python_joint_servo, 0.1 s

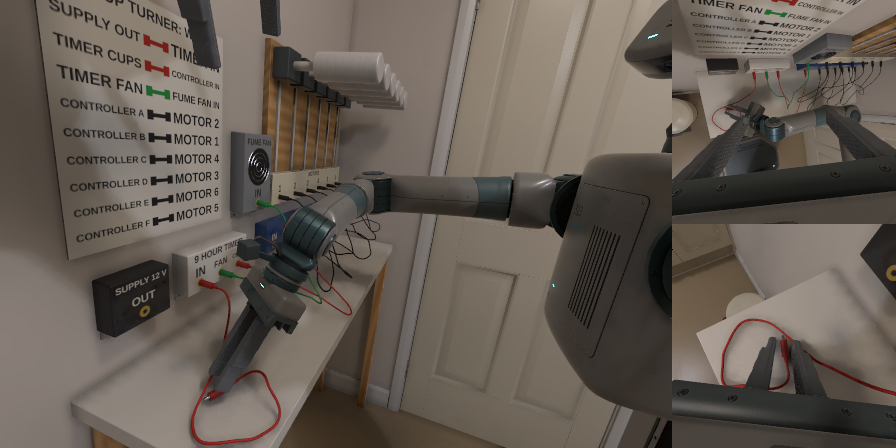R joints 85 7 -95 99 -118 62 45, 604 184 39, 31 42 -85, 80 -60 0, 25. L joints -31 144 57 83 150 -76 41, 593 165 514, 18 -49 -85, 0 -86 50, 128. Torso joints 661. Base. Camera 336 510 403, 31 -92 -25, -93 -34 10
right.servo_j([1.477, 0.128, -1.656, 1.722, -2.063, 1.075, 0.791])
right.gripper.move(0.025)
left.servo_j([-0.546, 2.512, 1.002, 1.441, 2.614, -1.334, 0.713])
left.gripper.move(0.128)
torso.move(0.661)
base.move(0.000, 0.000, 0.000)

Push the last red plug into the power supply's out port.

right.servo_j([1.413, 0.217, -1.651, 1.795, -2.205, 0.918, 0.733])
